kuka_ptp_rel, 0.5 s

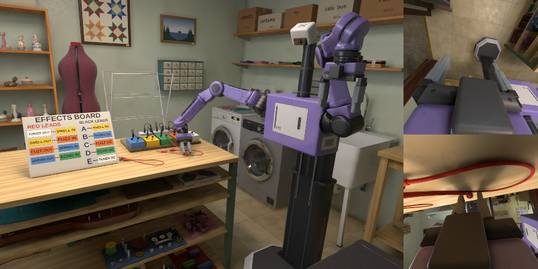R joints 125 54 -19 71 51 -89 60, 414 -505 884, 15 73 -67, -98 20 0, 30. L joints 170 -20 -47 94 59 -115 -7, 383 394 1304, 0 0 -100, 0 -100 0, 94. Torso joints 776. Base. Camera 1129 865 1413, -49 -83 -26, -86 50 3

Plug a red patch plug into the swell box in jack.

R: PTP_REL {A1 0.30, A2 -0.05, A3 -0.20, A4 0.17, A5 -0.01, A6 -0.04, A7 0.09}
R: GRIP(0.0)
